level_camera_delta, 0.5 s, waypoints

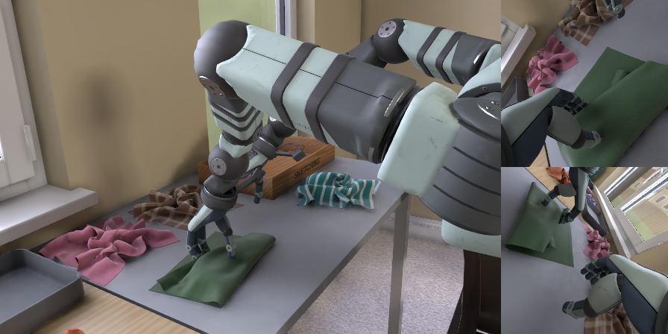R -34 427 995, -9 100 -2, -90 -9 -43, 54, tips 13 6 104, 18 73 106, 3 73 105, -11 74 102. L -80 452 800, 25 96 -14, 85 -29 -45, 42, tips 12 -12 104, 18 -67 105, 3 -67 105, -11 -68 103. Base. Camera 1223, -1 33 94, 100 4 0

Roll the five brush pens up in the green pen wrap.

R500500500500500500501t500500500i500500500m500500500r500500500 L493483501509502517508t500505500i500496500m500496500r500496500 B500500500
